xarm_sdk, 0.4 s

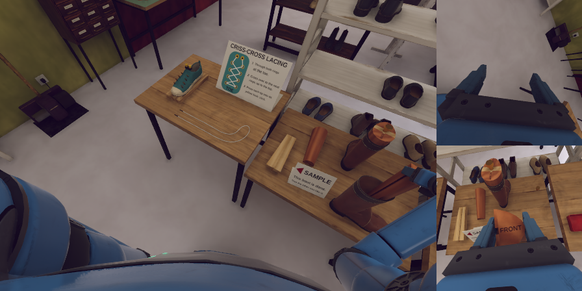R 489 -620 426, 64 -27 -72, -37 -93 2, 55. L 200 645 362, 15 56 -82, 90 27 35, 94. Base. Head 8 56. Camera 101 9 1045, 55 8 -83, 15 -99 0
right.set_servo_cartesian([488.7, -620.1, 426.1, 178.4, -44.2, -20.6])
right.set_gripper_position(500)
left.set_servo_cartesian([199.6, 645.2, 361.9, 156.9, -27.2, 117.8])
left.set_gripper_position(850)
base.move(0.0, 0.0, 0.0)
head.move(8.4, 56.3)

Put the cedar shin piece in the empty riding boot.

right.set_servo_cartesian([487.8, -619.3, 355.2, 178.5, -44.1, -20.7])
right.set_gripper_position(414)
left.set_servo_cartesian([199.4, 645.6, 361.6, 156.9, -27.2, 117.8])
base.move(0.1, -0.1, 0.0)
